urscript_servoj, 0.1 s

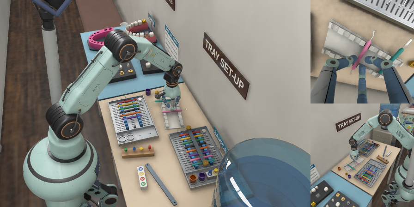R joints -27 35 94 -5 43 -57, 465 243 52, 0 0 -100, 6 100 1, 20, tips 0 -22 146, 13 8 147, -14 8 147. Torso joints 272. Base. Camera 212 -934 1168, 10 73 -67, 99 -16 -2
servoj([-0.4652, 0.6168, 1.6394, -0.0876, 0.7561, -0.9886])
rq_move(220)
set_thumb([0.000, -0.022, 0.146])
set_index([0.013, 0.008, 0.147])
set_middle([-0.014, 0.008, 0.147])
set_torso([0.272])
set_base([0.000, 0.000, 0.0000])

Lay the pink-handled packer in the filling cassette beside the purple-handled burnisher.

servoj([-0.4649, 0.6375, 1.6496, -0.0958, 0.7172, -0.9810])
rq_move(219)
set_thumb([0.000, -0.018, 0.146])
set_index([0.016, 0.009, 0.147])
set_middle([-0.016, 0.010, 0.147])
